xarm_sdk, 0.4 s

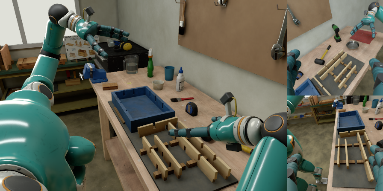R 461 -129 305, -17 87 -46, 99 13 -11, 126, tips 0 -75 146, 12 74 147, -12 74 147. L 324 207 473, 72 -55 -42, -67 -71 -23, 126, tips 0 75 145, 12 -74 147, -12 -74 147. Base. Camera 169 -551 637, 29 86 -43, 94 -33 -1
right.set_servo_cartesian([461.0, -129.5, 305.0, -166.8, -61.8, 86.0])
right.set_gripper_position(850)
right.move_thumb(0.0, -74.9, 145.6)
right.move_index(11.5, 73.6, 146.7)
right.move_middle(-11.5, 73.6, 146.7)
left.set_servo_cartesian([323.9, 207.1, 473.2, -150.9, -61.6, -69.6])
left.set_gripper_position(850)
left.move_thumb(0.0, 75.1, 145.4)
left.move_index(11.5, -74.1, 146.5)
left.move_middle(-11.5, -74.1, 146.5)
base.move(0.0, 0.0, 0.0)

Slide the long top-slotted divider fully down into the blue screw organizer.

right.set_servo_cartesian([460.9, -129.5, 305.4, -166.8, -61.8, 86.1])
left.set_servo_cartesian([323.9, 207.0, 473.3, -150.8, -61.6, -69.6])
base.move(45.4, -10.5, 1.7)
